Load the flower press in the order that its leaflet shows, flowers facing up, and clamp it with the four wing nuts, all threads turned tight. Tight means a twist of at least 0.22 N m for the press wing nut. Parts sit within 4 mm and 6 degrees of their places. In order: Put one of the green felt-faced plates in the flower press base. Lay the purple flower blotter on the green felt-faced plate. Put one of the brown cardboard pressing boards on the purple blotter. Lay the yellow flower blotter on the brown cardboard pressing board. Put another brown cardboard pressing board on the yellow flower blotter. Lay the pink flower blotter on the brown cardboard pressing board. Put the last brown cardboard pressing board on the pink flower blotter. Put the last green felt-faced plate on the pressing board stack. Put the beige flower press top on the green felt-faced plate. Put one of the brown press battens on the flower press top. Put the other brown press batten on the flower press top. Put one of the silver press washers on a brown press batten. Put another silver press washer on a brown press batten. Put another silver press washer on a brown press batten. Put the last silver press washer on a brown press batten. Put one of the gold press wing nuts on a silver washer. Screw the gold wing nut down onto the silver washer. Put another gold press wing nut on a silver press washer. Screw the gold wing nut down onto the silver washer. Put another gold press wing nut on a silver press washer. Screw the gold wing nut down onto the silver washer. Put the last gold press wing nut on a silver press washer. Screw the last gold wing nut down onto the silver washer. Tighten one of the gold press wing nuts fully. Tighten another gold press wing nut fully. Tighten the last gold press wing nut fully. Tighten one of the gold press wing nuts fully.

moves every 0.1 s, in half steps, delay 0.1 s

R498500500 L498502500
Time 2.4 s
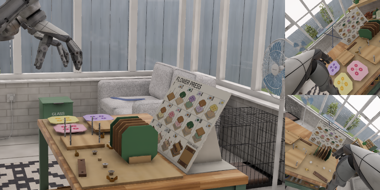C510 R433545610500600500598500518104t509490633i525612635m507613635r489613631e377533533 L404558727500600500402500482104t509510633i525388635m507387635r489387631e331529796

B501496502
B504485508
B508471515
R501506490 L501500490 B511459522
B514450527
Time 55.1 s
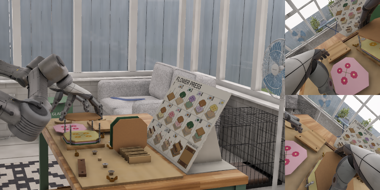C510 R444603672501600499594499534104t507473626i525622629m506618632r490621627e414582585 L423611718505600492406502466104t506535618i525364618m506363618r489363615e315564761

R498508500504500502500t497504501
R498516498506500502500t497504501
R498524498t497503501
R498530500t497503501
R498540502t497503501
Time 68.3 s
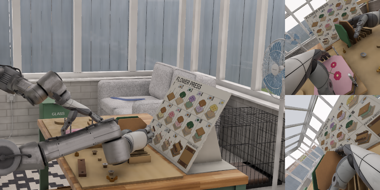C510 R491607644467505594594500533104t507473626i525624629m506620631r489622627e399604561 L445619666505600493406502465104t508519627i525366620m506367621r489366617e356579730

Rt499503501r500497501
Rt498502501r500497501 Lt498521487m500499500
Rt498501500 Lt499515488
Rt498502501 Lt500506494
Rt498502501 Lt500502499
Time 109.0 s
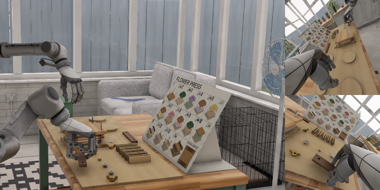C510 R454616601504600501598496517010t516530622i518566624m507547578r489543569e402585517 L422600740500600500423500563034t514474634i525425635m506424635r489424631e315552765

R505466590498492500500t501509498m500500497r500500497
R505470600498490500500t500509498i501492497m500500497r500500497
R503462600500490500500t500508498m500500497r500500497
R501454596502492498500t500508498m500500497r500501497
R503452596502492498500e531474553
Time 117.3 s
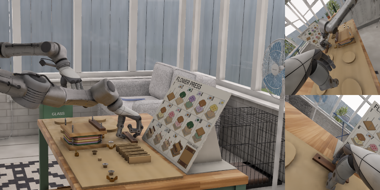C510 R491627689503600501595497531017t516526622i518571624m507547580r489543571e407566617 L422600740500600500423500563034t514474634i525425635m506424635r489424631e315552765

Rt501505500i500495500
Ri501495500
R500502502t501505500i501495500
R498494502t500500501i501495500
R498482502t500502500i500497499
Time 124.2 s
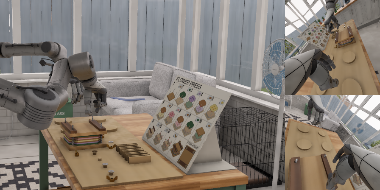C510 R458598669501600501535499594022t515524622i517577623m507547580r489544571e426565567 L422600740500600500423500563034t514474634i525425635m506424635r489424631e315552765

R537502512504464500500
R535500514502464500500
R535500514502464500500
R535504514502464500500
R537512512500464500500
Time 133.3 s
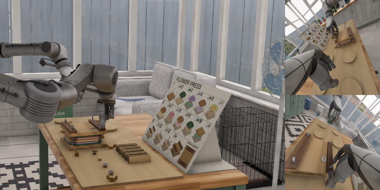C510 R465608659500600496500504600018t516528622i517577622m507547578r489543569e427562563 L422600740500600500423500563034t514474634i525425635m506424635r489424631e315552765

Rt500501500i499506502m500500502
Ri499504502
Ri499503502
Ri499502502
Ri499501502
Ri499501502
Ri499500502
hold
Ri500500502
Ri500500501
Ri500499501
hold
R498504500
R498482500i500499501
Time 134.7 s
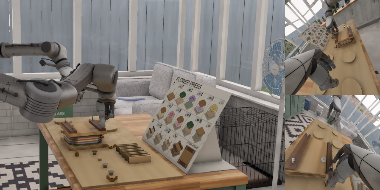C510 R465608660500600497500503600016t516529622i517576624m507547580r489544571e427562563 L422600740500600500423500563034t514474634i525425635m506424635r489424631e315552765

R496460500500498500500
R488452505502490500500i500498499
R480458509502480500500
R475474513504472500500i501498498
R471494515506468502500i500498499
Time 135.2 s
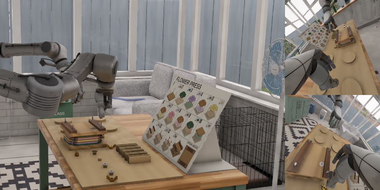C510 R462598661500600499486501599015t516529622i517574624m507547580r489544571e428557564 L422600740500600500423500563034t514474634i525425635m506424635r489424631e315552765

R469504516506466502500i500499500
R471510513506468502500
R478526509504478502500
R488540507502490502500
R496530502
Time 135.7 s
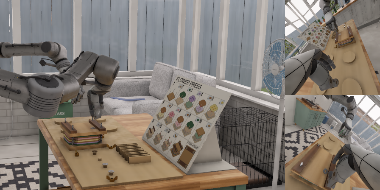C510 R457602664499600503464496593015t516529622i517573624m507547580r489544571e427560568 L422600740500600500423500563034t514474634i525425635m506424635r489424631e315552765

R498512502
hold
hold
R496516502
R496530502
R496530500
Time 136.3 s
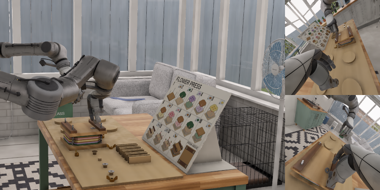C510 R456606664499600503464496593015t516529622i517573624m507547580r489544571e426563568 L422600740500600500423500563034t514474634i525425635m506424635r489424631e315552765

R498522500
R498518502
R496514502
R496508502
hold
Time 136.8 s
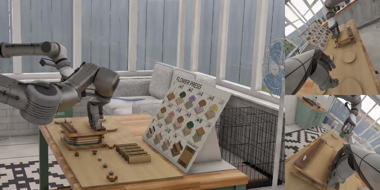C510 R456611664499600504464496593015t516529622i517573624m507547580r489544571e426565568 L422600740500600500423500563034t514474634i525425635m506424635r489424631e315552765

hold
Rt500503500i500496500
Rt501504500i501495500
hold
Rt501504500i501495500
Rt500504501
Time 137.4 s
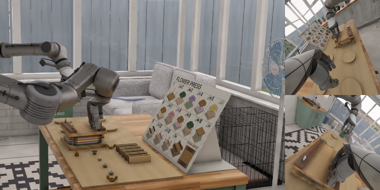C510 R456611664499600504464496593009t517532622i518569623m507547580r489544571e426565568 L422600740500600500423500563034t514474634i525425635m506424635r489424631e315552765

Ri500496501
Rt501504501i500496501
Rt501505500i500495500
Rt501505500i501495500
Rt500502499i500498499
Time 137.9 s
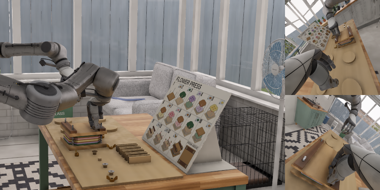C510 R456610664499600504464496593002t517537623i519564624m507547580r489544571e426565568 L422600740500600500423500563034t514474634i525425635m506424635r489424631e315552765

Rt501505498i501496498m500500498r500500498
Rm500500497r500500497
Rm500500496r500500497
Rm500500497r500500497
Rm500500497r500500497
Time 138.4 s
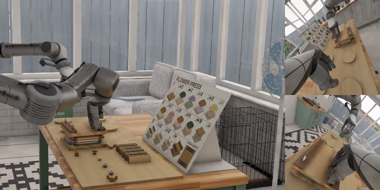C510 R456611664499600504464496593002t517537622i519565624m507547576r489544567e426565568 L422600740500600500423500563034t514474634i525425635m506424635r489424631e315552765

hold
Rm500501497r500501498
R498502500
R498494500
R498482500
R496472502t500503499r500500499e509482476
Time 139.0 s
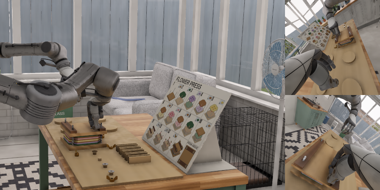C510 R457610664499600503464496593002t518538622i519565624m507548572r489545564e426564568 L422600740500600500423500563034t514474634i525425635m506424635r489424631e315552765

R498466500
R504464498m500500501r500500501
R514472493498498500500
R525488487
R531502484498500500500
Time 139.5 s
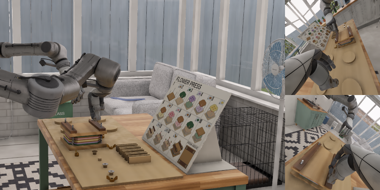C510 R459601663499600503463497593003t517537622i519565624m507548573r489545565e428558568 L422600740500600500423500563034t514474634i525425635m506424635r489424631e315552765

R529508487
R518508491498500500500
R506504496
hold
hold
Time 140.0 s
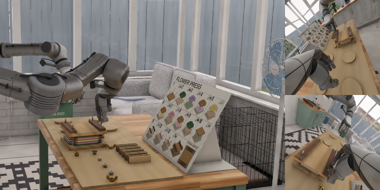C510 R465602660498600502464498593003t517537622i519565624m507548573r489545565e428557568 L422600740500600500423500563034t514474634i525425635m506424635r489424631e315552765

hold
R498504502500500498500
R498506502502500498500
R498508502
R498512502
R496518502
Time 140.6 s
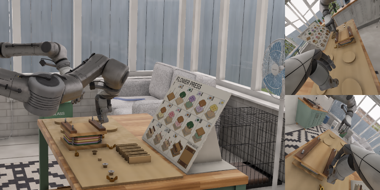C510 R465604660499600503464497593003t517537622i519565624m507548573r489545565e428559568 L422600740500600500423500563034t514474634i525425635m506424635r489424631e315552765

R496520500
R496518500
R496514502
R496508502
hold
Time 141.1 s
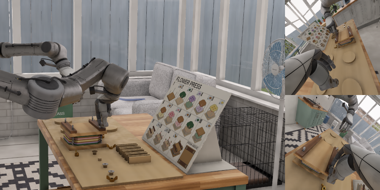C510 R465608660499600503464497593003t517537622i519565624m507548573r489545565e427561568 L422600740500600500423500563034t514474634i525425635m506424635r489424631e315552765

R498502500
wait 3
Rt500502499i500498499
Rt500501500i500499500
Rt500499500i500501500
hold
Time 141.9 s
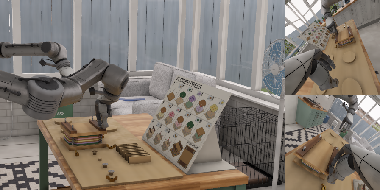C510 R465608660499600503464497593003t517537622i519565624m507548573r489545565e427561568 L422600740500600500423500563034t514474634i525425635m506424635r489424631e315552765

Rt500498500i500502500
Rt500498500i500502500
Rt499495500i499506500
Rt499492500i499510500m500499504r500499503
Ri499508500m500499505r500499504
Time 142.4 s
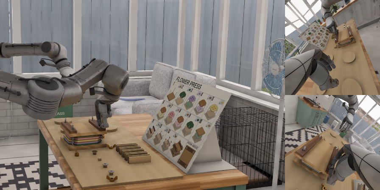C510 R465608660499600503464497593011t517532622i518571624m507547574r489544566e427561568 L422600740500600500423500563034t514474634i525425635m506424635r489424631e315552765

Rt499494500i499503500m500500505r500499505
Rm500500503
Rt500499500m500500502
Rt500501500r500500501
Rm500500501
R498486502
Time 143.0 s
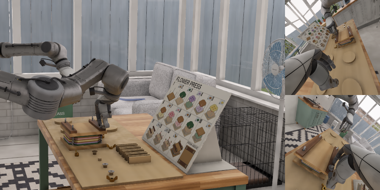C510 R465608660499600503464497593017t516527622i517574624m507547580r489543571e427561568 L422600740500600500423500563034t514474634i525425635m506424635r489424631e315552765

R498460502
R496450496500510498500
R493460488500524500500
R493476482500532500500
R493490482500536500500
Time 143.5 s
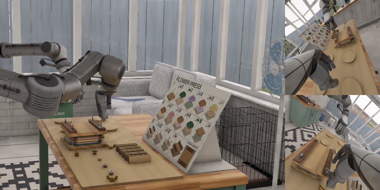C510 R464598657500600503478497597017t516527622i517574624m507547580r489543571e428558561 L422600740500600500423500563034t514474634i525425635m506424635r489424631e315552765

R495498484500536500500e495506432
R495500484500534502500
R493502488500524500500
R494502496500510500500
hold
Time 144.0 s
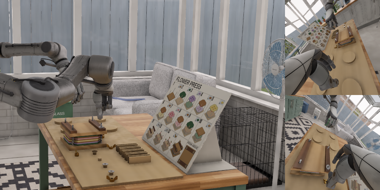C510 R464598654501600503503497600017t516527622i517574624m507547580r489543571e427559553 L422600740500600500423500563034t514474634i525425635m506424635r489424631e315552765

R498502502500500500500
hold
Rt500499501i500501502
Rt499494506i499509508
Rt496481512i498523512
Rt494469510i499528509
Rt495471504i501523502
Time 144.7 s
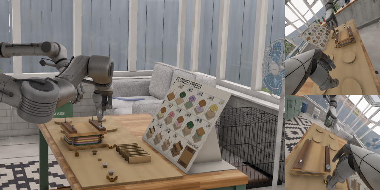C510 R464598654501600503503497600047t512509635i515598636m507547580r489543571e427559553 L422600740500600500423500563034t514474634i525425635m506424635r489424631e315552765

Ri501514498
Rt499492498
Ri500504499
hold
R498502502500502500500t501503500i500494501
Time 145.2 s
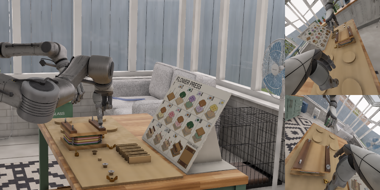C510 R464598654501600503503497600073t509490633i516612634m507547580r489543571e427559553 L422600740500600500423500563034t514474634i525425635m506424635r489424631e315552765

R496502494500514500500t501507501i500490502
R493502486500528500500t502509501i500489501
R493500482500534500500t502510500i500490500
R493500484500534500500t502510500i500490500
R493502484500536500500t502510500i500490500
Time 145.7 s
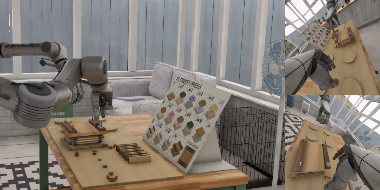C510 R463597650501600503526497596051t511504634i516596636m507547580r489543571e426562547 L422600740500600500423500563034t514474634i525425635m506424635r489424631e315552765

R493502484500536500500t502510500i500489500
R493504484500534500500t502511500i500489500
R495502484500534500500t502510500i500490500
R493502482498536500500t502510500i500490500
R493502482498536500500t501508500i500494499
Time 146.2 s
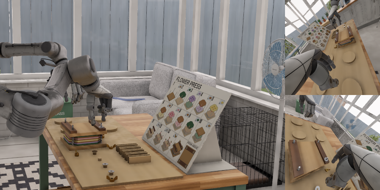C510 R462598645502600503557496582028t513519634i516579636m507547580r489543571e423567544 L422600740500600500423500563034t514474634i525425635m506424635r489424631e315552765

R493502484498534500500t501507500i500494499
R493502486500534500500t499499500
R493504484500536498500t500508498i501486497m500500498r500500498
R493506482498536498500t500501500i500500501m500500501r500500501
R495508484498536500500i500503501m500500501r500500501
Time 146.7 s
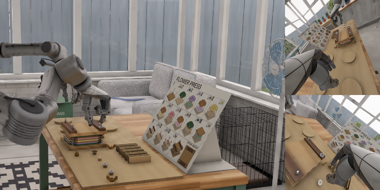C510 R461598640503600503581496558013t515528633i517568634m507547579r489543570e421573544 L422600740500600500423500563034t514474634i525425635m506424635r489424631e315552765

R495512484498534500500t501510499i501494499m500500499r500500499
R493524486498532500500t500499500i499502500m500501500r500500499
R493538488498528500500t500500501r500500501
R496554492498518500500t499496501r500500501e478526469
R498564498e478524465
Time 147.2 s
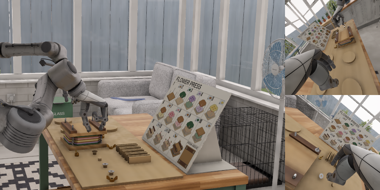C510 R461606636503600501594497535017t515528634i516573635m507548580r489543572e417579546 L422600740500600500423500563034t514474634i525425635m506424635r489424631e315552765

R498560502e478524465
R498550502e480520465
R496530502
hold
hold
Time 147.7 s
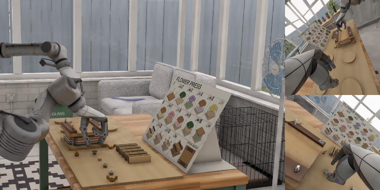C510 R461616636503600501594497535017t515528634i516574635m507548580r489543571e414584545 L422600740500600500423500563034t514474634i525425635m506424635r489424631e315552765

hold
R498514502
R498526502
R498528502
R498522504
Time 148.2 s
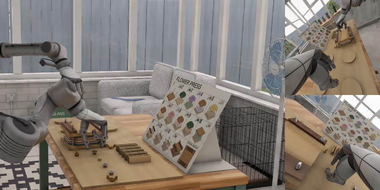C510 R461620636503600501594497535017t515528634i516574635m507548580r489543571e413586545 L422600740500600500423500563034t514474634i525425635m506424635r489424631e315552765

R498518502
R498514502
R496508502
R496504502
hold
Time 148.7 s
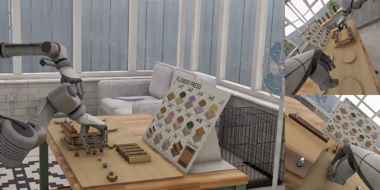C510 R460623636503600501594497535017t515528634i516574635m507548580r489543571e412587545 L422600740500600500423500563034t514474634i525425635m506424635r489424631e315552765

hold
Rt501504500i500497500
Rt501505500i500496500
Rt501505500i500496500
Rt500504500i500495500
Rt500504500i500495500
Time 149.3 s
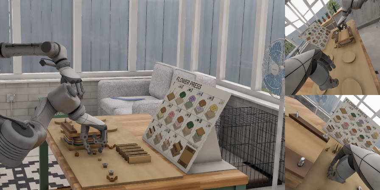C510 R460623636503600501594497535009t516533634i516569635m507548580r489543571e412587545 L422600740500600500423500563034t514474634i525425635m506424635r489424631e315552765

Ri501495500
Rt500501500i500498500
Rt500505498i501495498m500499498r500500498
Rm500500496r500500497
Rt501507498i501493498r500500497
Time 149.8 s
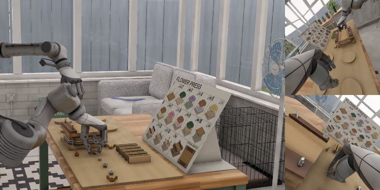C510 R460623636503600501594497535006t516535634i517566635m507547578r489543570e412587545 L422600740500600500423500563034t514474634i525425635m506424635r489424631e315552765

Rm500500497r500500497
Rt500506499m500500497r500500497
Rm500500497r500500497
R498498500
R498490500m500500498r500501498
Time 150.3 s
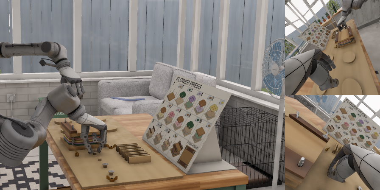C510 R460623636503600501594497535005t516535634i517566635m507548574r489544565e412587545 L422600740500600500423500563034t514474634i525425635m506424635r489424631e315552765

R498482502
R498474502t500503499r500501499
R498476502t500501500m500500499
Rt499498502i499503502m499499508r500499508
Rt500500502i500501502
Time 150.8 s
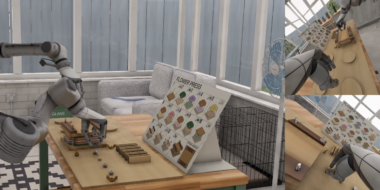C510 R461618636503600501594496535000t517540633i517561634m507547573r489544565e414585545 L422600740500600500423500563034t514474634i525425635m506424635r489424631e315552765

Rt500502501i500499501r500499506
Rt501505500i501495500
Rt499496500i499502500
Rt499491500i499507500
Rt498488500i499511500
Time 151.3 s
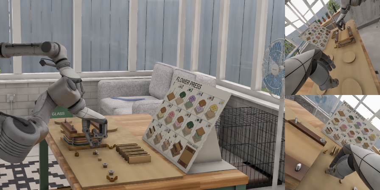C510 R461618636503600501594497535000t516538635i517563636m506547580r489543572e414585545 L422600740500600500423500563034t514474634i525425635m506424635r489424631e315552765

Rt498490500i499511500
hold
hold
hold
hold
hold
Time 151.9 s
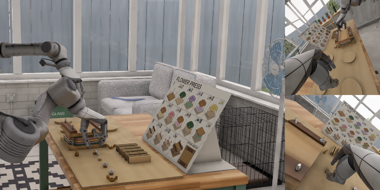C510 R461618636503600501594497535016t515528635i516573636m506547580r489543572e414585545 L422600740500600500423500563034t514474634i525425635m506424635r489424631e315552765

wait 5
R500502504
R506508510
R511516513
R509518512
R506516506
R506512504
